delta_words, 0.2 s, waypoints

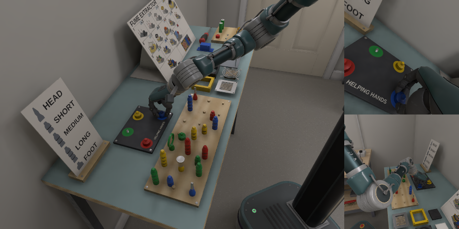R -82 642 670, 0 100 0, -91 0 42, 16, tips 10 31 124, 24 59 124, 6 64 125, -10 41 57, -22 41 51. Base. Camera 1487, -5 69 72, 100 7 0

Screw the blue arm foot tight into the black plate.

R left 2 away 4 cw 11 close 15t513528489i498490496m499487495r500500500l500501499 B500500500
